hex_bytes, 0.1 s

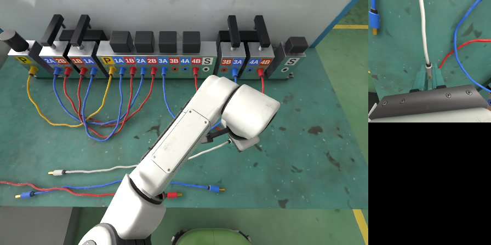R 156 469 141, 16 98 7, -44 1 90, 15. Base. Head 0 67. Camera 542, 0 92 39, 100 0 0

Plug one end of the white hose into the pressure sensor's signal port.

6F983B8097B780871CFEE800800800800800
